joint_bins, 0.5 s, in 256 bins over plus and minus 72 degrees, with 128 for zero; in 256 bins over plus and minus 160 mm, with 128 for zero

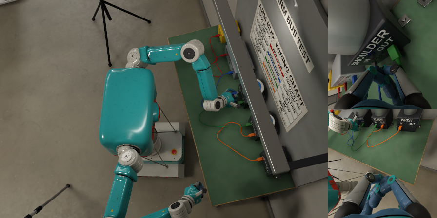R joints 107 122 -94 123 -42 54 -67, 385 -367 182, 43 61 -67, -2 -74 -68, 19, tips 0 9 110, -18 0 73, 0 41 123, 13 0 96. L joints 119 23 -119 92 -108 77 27, 575 127 33, 64 46 -62, 44 -88 -20, 10, tips 0 -9 111, -17 0 74, 0 -32 124, 13 0 96. Torso joints 333. Base. Camera 392 -515 1577, -13 34 -93, 99 4 -12

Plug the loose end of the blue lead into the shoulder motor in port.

128 128 128 128 128 128 128 8 128 128 127 128 128 128 128 128 128 128 128 128 128 132 127 131 123 122 126 1 128 128 128 128 128 128 128 128 128 128 128 128 128 128 128 128
